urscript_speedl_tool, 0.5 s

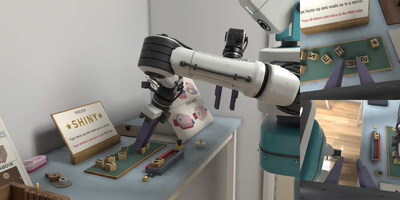R 244 212 1033, -24 87 -44, -88 0 48, 40. L -42 348 1064, -42 88 24, 50 0 86, 36. Base. Camera 391, 0 18 98, 100 3 0

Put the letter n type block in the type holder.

speedl(in_tool([0.000, 0.000, 0.000, 0.00, 0.00, 0.00]), a=5) # right
rq_move(176) # right
speedl(in_tool([-0.004, 0.000, 0.006, 0.01, 0.01, 0.00]), a=5) # left
rq_move(255) # left
set_base([0.000, 0.000, 0.000])
